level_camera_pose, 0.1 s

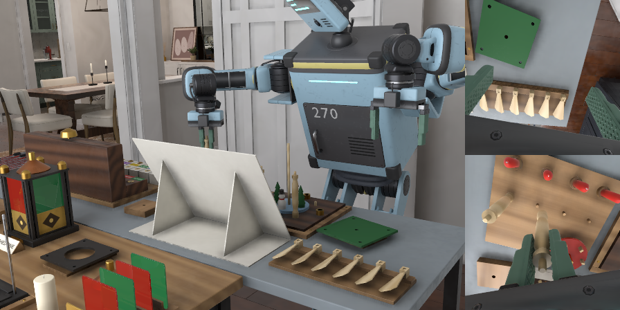R -99 380 1690, 0 100 0, 98 0 -18, 17. L 389 270 1233, 0 100 0, 71 0 -70, 110. Base. Camera 551, -1 24 97, 100 4 0
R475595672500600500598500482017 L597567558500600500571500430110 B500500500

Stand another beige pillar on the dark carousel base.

R486591667500600500599500483000
